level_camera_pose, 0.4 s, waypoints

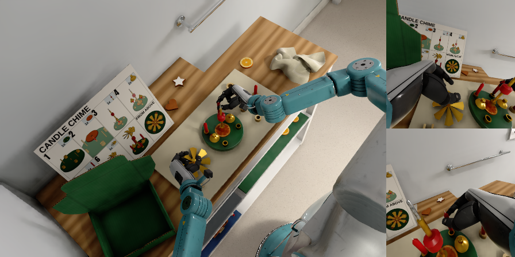R -30 1058 641, -78 62 -4, -5 0 100, 1, tips 16 35 124, 17 57 125, 6 45 63. L -130 1044 439, 34 59 74, 91 0 -42, 16, tips 15 -25 124, 15 -68 125, 7 -44 74. Base. Camera 2027, -11 88 46, 99 12 0
R492764410422562496495500600001t500500500i500500500m500500500 L467761360534559574591500458016t500500500i500500500m500500500 B500500500

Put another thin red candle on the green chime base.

R492766410423563495495503600000t501509497i501491497 L467761360534559574591500458015i499500500
